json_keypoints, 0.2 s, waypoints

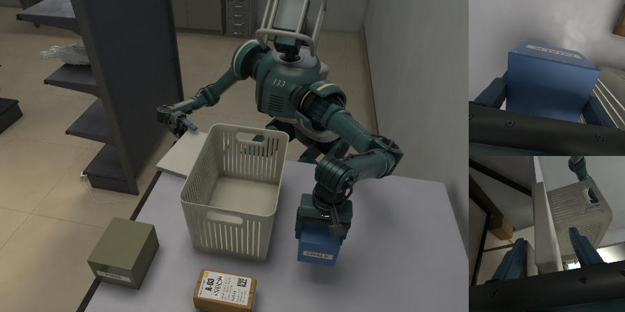R 402 -95 732, -22 97 0, 0 0 100, 64. L 398 590 869, 1 1 -100, 71 -70 -1, 89. Camera 827 904 1567, -39 -64 -66, -85 53 -1
{"right": {"points": [428.5, -211.9, 731.4, 401.7, -94.8, 689.9, 401.9, -95.0, 773.4]}, "left": {"points": [397.5, 588.1, 989.0, 436.9, 551.6, 868.7, 359.3, 627.7, 869.4]}}

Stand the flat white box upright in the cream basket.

{"right": {"points": [427.6, -208.2, 731.5, 400.8, -91.2, 689.9, 401.1, -91.3, 773.5]}, "left": {"points": [397.5, 588.0, 989.8, 434.8, 553.4, 869.6, 361.3, 625.5, 870.1]}}
